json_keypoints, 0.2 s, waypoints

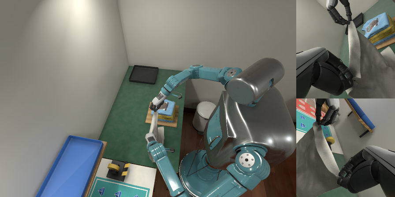R 482 -117 285, 15 5 -99, 71 69 15, 0, tips 16 42 123, 21 56 125, 4 55 124. L 481 117 256, 13 -6 -99, -49 86 -12, 0, tips 15 -42 122, 21 -56 125, 4 -55 124. Base. Camera 373 497 1195, 16 -60 -78, -98 -19 -5
{"right": {"points": [463.9, -123.2, 403.0, 475.2, -123.9, 283.1, 489.4, -110.1, 286.0], "thumb": [16.0, 41.5, 122.9], "index": [21.0, 55.8, 124.6], "middle": [3.7, 55.2, 123.8]}, "left": {"points": [465.3, 123.7, 374.7, 476.5, 125.3, 254.8, 486.3, 108.0, 257.2], "thumb": [14.9, -41.8, 122.2], "index": [21.0, -55.8, 124.6], "middle": [4.0, -55.0, 124.3]}, "base": [0.0, 0.0, 0.000]}

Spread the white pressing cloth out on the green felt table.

{"right": {"points": [479.4, -123.3, 390.6, 491.2, -124.1, 270.8, 505.4, -110.4, 273.8], "thumb": [16.4, 52.1, 118.9], "index": [20.4, 47.8, 121.5], "middle": [3.9, 53.0, 122.8]}, "left": {"points": [480.7, 123.6, 362.8, 492.3, 125.1, 243.0, 502.1, 107.9, 245.4], "thumb": [17.0, -50.8, 119.2], "index": [20.2, -48.7, 122.2], "middle": [4.2, -52.1, 123.0]}, "base": [0.1, -0.2, 0.000]}
